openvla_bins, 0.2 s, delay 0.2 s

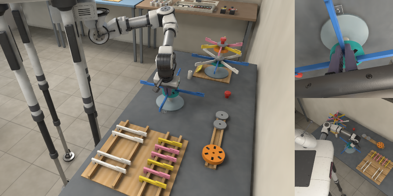R 103 -27 1084, 15 55 82, -92 -22 31, 7. Base. Camera 1538, -1 -79 -61

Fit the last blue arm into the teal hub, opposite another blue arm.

128 125 127 115 125 132 46 128 128 128
